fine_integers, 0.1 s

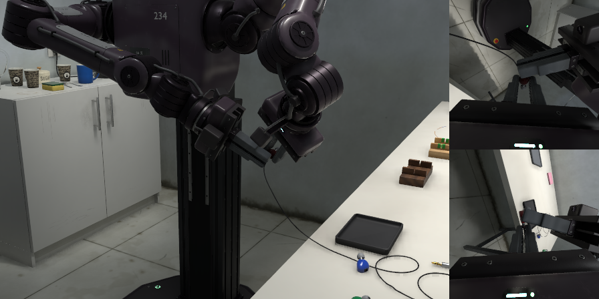R 280 373 103, -17 85 -50, 16 52 84, 4. L 255 385 112, -51 -54 -67, -12 -73 67, 18. Camera 1038 751 360, -82 -50 -27, -52 86 0
27952,37282,10264,-790,-25391,-14284,375,25454,38511,11176,23530,-3895,-5948,1814

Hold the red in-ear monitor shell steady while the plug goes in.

28079,37291,10193,-819,-25440,-14283,1375,25382,38483,11216,23502,-3901,-5979,857
